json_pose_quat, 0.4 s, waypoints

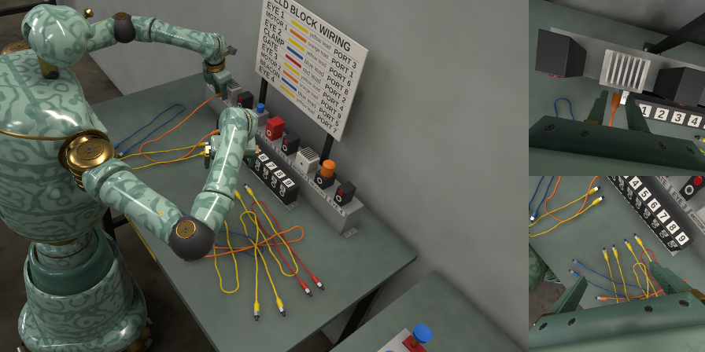R 411 -317 1072, 16 30 -94, 89 -46 0, 110. L 637 62 985, 23 1 -97, 1 -100 -1, 32. Base. Camera -125 -1019 1937, 49 51 -71, 79 -60 12
{"right": {"position": [0.411, -0.317, 1.072], "rotation": [0.091, -0.841, -0.513, -0.148], "gripper": 0.110}, "left": {"position": [0.637, 0.062, 0.985], "rotation": [0.006, -0.993, -0.005, -0.115], "gripper": 0.032}, "base": [0.000, 0.000, 0.000]}

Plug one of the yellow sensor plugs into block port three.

{"right": {"position": [0.411, -0.316, 1.072]}, "left": {"position": [0.571, 0.039, 0.999], "rotation": [0.001, -0.993, 0.013, -0.120]}}
